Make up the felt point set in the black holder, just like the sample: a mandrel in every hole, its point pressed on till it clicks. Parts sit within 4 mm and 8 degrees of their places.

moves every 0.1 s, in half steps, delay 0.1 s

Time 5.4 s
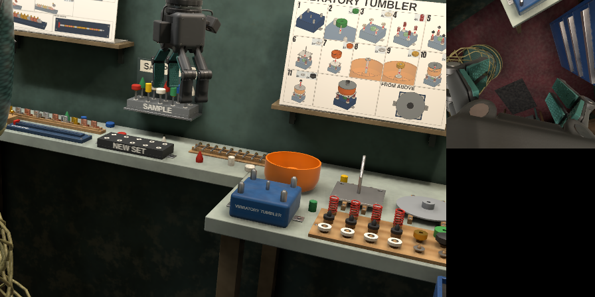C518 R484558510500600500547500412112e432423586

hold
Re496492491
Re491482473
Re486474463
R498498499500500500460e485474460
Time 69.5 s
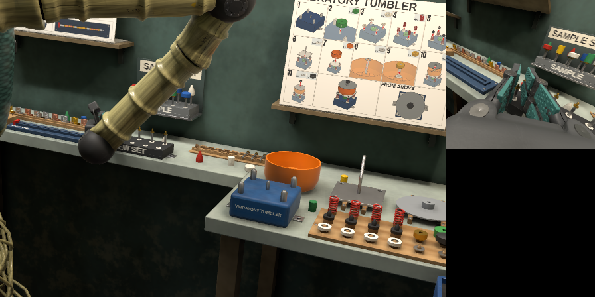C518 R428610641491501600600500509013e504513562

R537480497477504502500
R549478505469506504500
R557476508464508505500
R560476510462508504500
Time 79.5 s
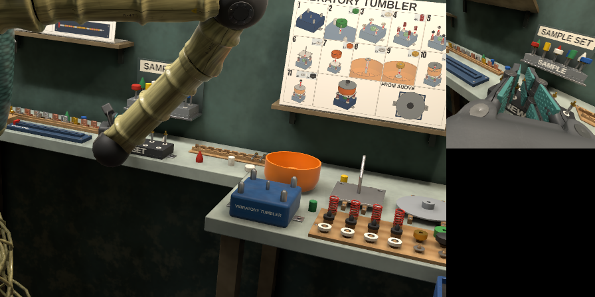C518 R439609636492502600600500508013e508514539

R557494496471508501500
R566496501466508502500
R570494502463510503500
R575494501461510501500
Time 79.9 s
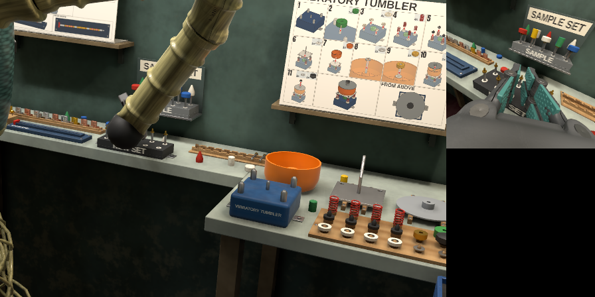C518 R453608635498525597600503501013e504492538

R577494499460510503500
R575494501460512503500e454390520
R575496501460512500500
R574498502461510501500
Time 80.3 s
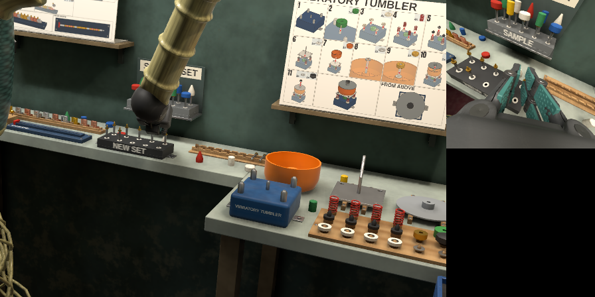C518 R469607635504552586600503493013e494469541

R577498506460510503500
R578502507458512502500
R581504511460512500500
R580506515461512501500
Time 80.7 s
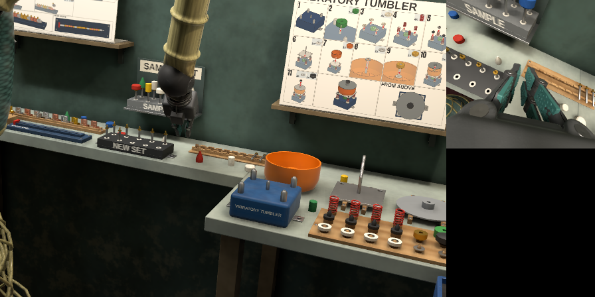C518 R486607636510574567599502484013e484454552

R581508521461510501500
R583512522461510501500
R584514525461510501500
R584514527460512500500
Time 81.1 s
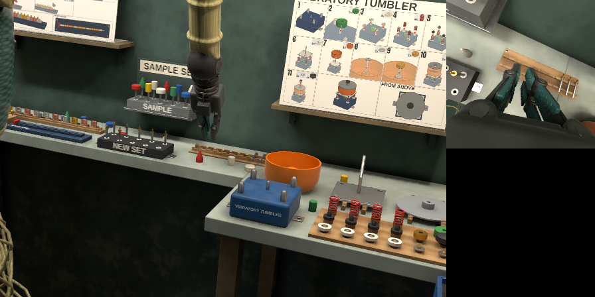C518 R504610641512590543597498477013e478451566

R584516527460512500500
R582516528461510501500
R583516526461510501500
R581516525464510501500
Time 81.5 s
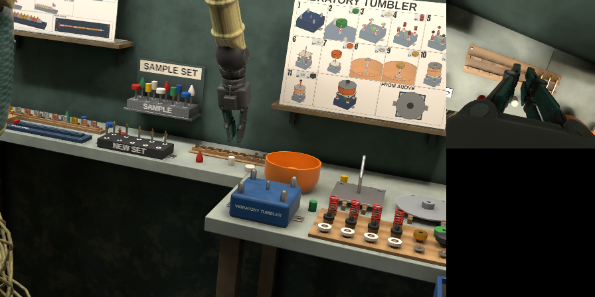C518 R522613646513598514595492470013e475457582

R566516523469508500500
R547516516477504499500
R528516508486502500500
R515518502494502498500
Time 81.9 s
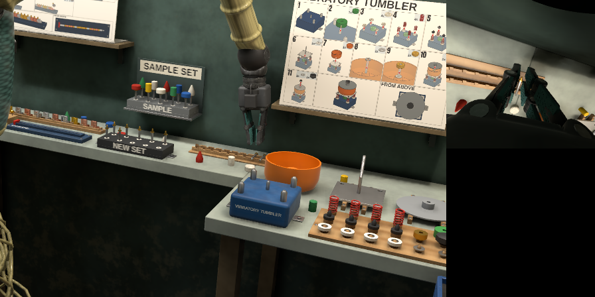C518 R533616650512599496594487468013e475467593

R507516500
R502508501
hold
hold
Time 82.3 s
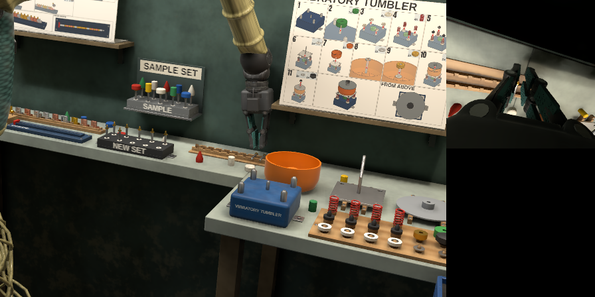C518 R534618650513599496594486468013e475468595

hold
hold
R500512500
R501522498
R501524498
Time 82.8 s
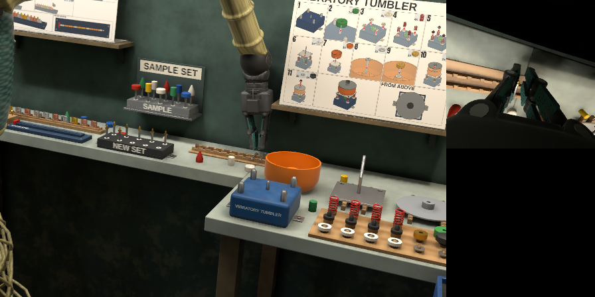C518 R534620649513599496594486468013e476470595

R503518499
hold
hold
R499500502500500500487
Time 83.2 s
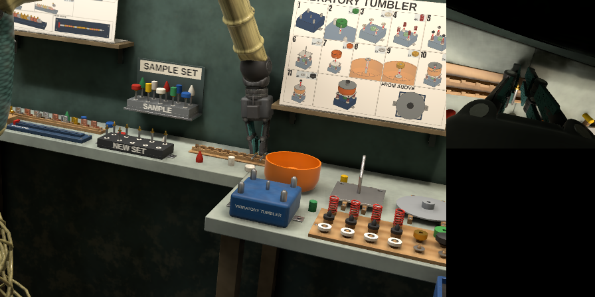C518 R535622649513599496594486468013e476472596

hold
R500500500
hold
hold
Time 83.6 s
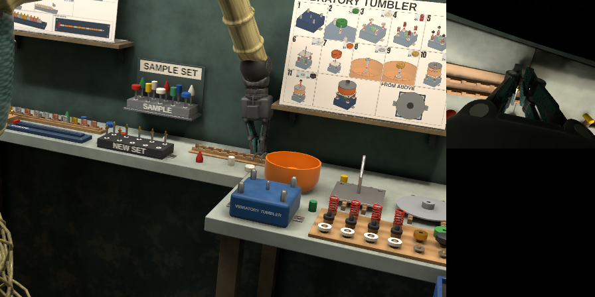C518 R535623649513599496594486467009e477472596

hold
R498486499
R496472500
R479466499507498500500
R462470497514496500500
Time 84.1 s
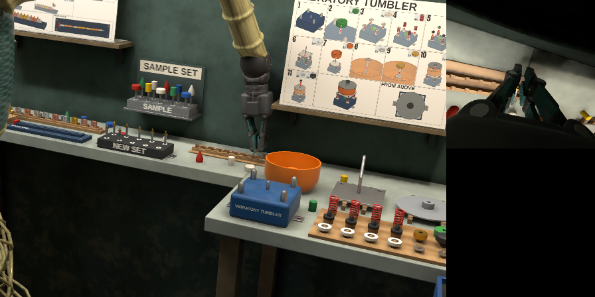C518 R533618649513599498594487468009e475468594

R443474492524492499500
R430476491532490499500
R422476488536490499500
R419476489536490499500
